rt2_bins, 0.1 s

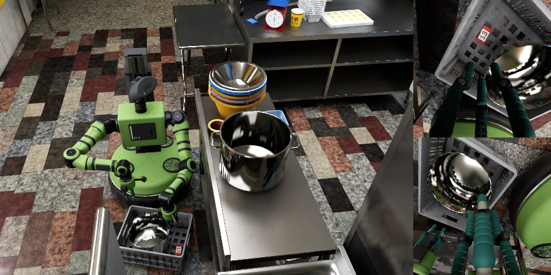R 427 -90 350, 12 6 -99, -73 -67 -13, 28. L 579 136 263, 3 10 -99, 73 -68 -4, 30. Camera 1793 166 1999, -74 10 -67, 12 99 1

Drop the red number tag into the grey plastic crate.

1 128 128 128 128 128 128 185 128 128 128 128 128 128 180
